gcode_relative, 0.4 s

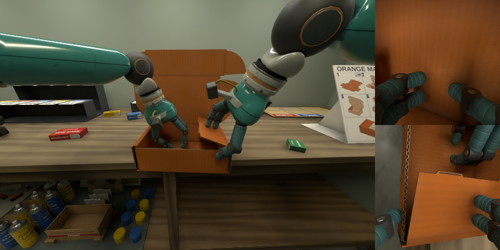R 473 -88 906, 39 30 -87, 91 1 41, 79, tips 0 -49 146, 12 48 147, -12 47 147. L 548 20 846, 9 -34 -94, 3 94 -34, 24, tips 0 21 144, 12 -21 147, -12 -21 147. Base. Head -2 23. Camera 198 -4 1055, 92 -4 -38, -4 -100 0

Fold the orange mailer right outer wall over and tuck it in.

T1 G91 G1 X4.6 Y9.6 Z-12.1 A-7.1 B12.6 C5.4 S76.9
T1 M100 (index) 0.0 0.9 -0.8
T2 G91 G1 X0.0 Y0.0 Z0.0 A0.0 B0.0 C0.0 S40.0
